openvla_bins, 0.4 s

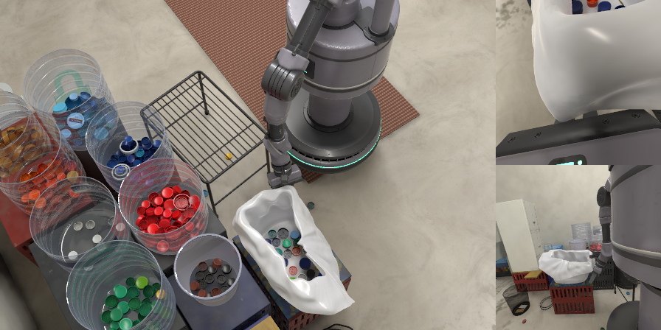R 152 139 2063, 21 80 56, -94 33 -12, 14. Camera 2199, -5 -46 -89

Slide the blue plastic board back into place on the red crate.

127 123 124 128 128 128 33
